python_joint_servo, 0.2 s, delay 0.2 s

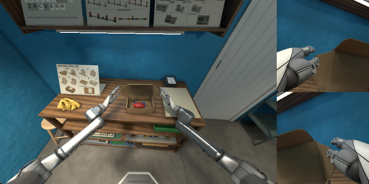R joints 10 38 -35 99 -23 -1 110, 627 -145 949, 36 81 -46, 89 -14 44, 39, tips 30 105 101, 29 155 105, 5 165 110, -19 157 105. L joints 10 36 -33 105 14 -8 72, 632 140 951, 34 -82 -47, -89 -12 -44, 40, tips 30 -104 101, 29 -155 105, 5 -166 110, -19 -157 105. Torso joints 802. Base. Head 1 43. Camera 137 0 1505, 73 1 -69, 1 -100 0
right.servo_j([0.169, 0.656, -0.607, 1.724, -0.406, -0.022, 1.921])
right.gripper.move(0.039)
right.move_thumb(0.030, 0.105, 0.101)
right.move_index(0.029, 0.155, 0.105)
right.move_middle(0.005, 0.165, 0.110)
right.move_ring(-0.019, 0.157, 0.105)
left.servo_j([0.167, 0.629, -0.583, 1.841, 0.240, -0.146, 1.254])
left.gripper.move(0.040)
left.move_thumb(0.030, -0.104, 0.101)
left.move_index(0.029, -0.155, 0.105)
left.move_middle(0.005, -0.166, 0.110)
left.move_ring(-0.019, -0.157, 0.105)
torso.move(0.802)
base.move(0.000, 0.000, 0.000)
head.move(0.010, 0.753)

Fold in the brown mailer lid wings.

right.servo_j([0.194, 0.638, -0.639, 1.713, -0.403, -0.026, 1.912])
right.move_thumb(0.031, 0.104, 0.102)
right.move_index(0.029, 0.155, 0.104)
left.servo_j([0.151, 0.545, -0.557, 1.841, 0.186, -0.192, 1.231])
left.move_index(0.029, -0.154, 0.105)
left.move_middle(0.004, -0.165, 0.110)
head.move(0.009, 0.754)
